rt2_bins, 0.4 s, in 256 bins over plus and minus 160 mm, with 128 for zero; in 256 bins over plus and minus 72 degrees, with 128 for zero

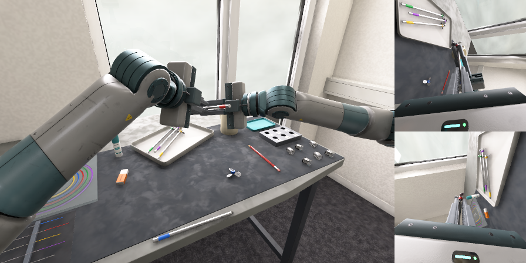R 693 -151 184, 82 54 -19, -32 16 -93, 11. L 611 -136 219, 43 -76 -48, 29 -39 87, 7. Camera 197 164 409, 74 -49 -46, -57 -82 -3

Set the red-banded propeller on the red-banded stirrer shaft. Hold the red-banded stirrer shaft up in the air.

0 126 128 128 125 129 129 255 129 128 128 131 128 127 255
